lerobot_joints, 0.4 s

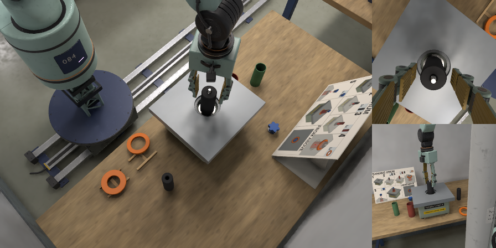R joints -15 34 113 0 33 78, 700 183 254, 0 0 -100, -89 -46 0, 74. Torso joints 155. Camera 995 -232 1113, -29 30 -91, 72 69 0
{"j1.pos": -15.4, "j2.pos": 33.5, "j3.pos": 112.9, "j4.pos": -0.4, "j5.pos": 33.4, "j6.pos": 78.3, "grip.pos": 42, "t1.pos": 155.0}

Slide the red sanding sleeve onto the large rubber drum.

{"j1.pos": -15.6, "j2.pos": 31.4, "j3.pos": 111.7, "j4.pos": -0.4, "j5.pos": 36.8, "j6.pos": 80.0, "grip.pos": 44, "t1.pos": 155.0}
